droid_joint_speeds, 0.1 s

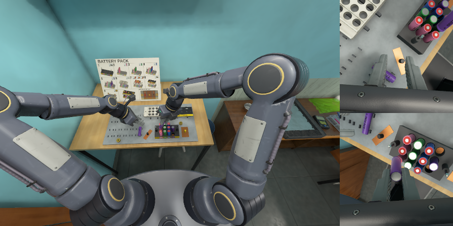R joints -21 37 5 104 -2 43 0, 408 20 159, -8 33 -94, 45 -83 -33, 17. L joints 27 30 25 116 -5 29 -58, 436 152 127, 15 -48 -86, -83 -54 15, 28. Torso joints 538. Base. Camera 46 -1 742, 59 -2 -81, -3 -100 0

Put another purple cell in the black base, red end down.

[-0.43, -0.11, -0.29, 0.17, -0.78, 0.23, -0.04, 1.00, -1.39, 0.07, -1.33, 0.04, -0.43, -0.21, 1.93, 0.75, 0.000, 0.000, 0.000, 0.00]
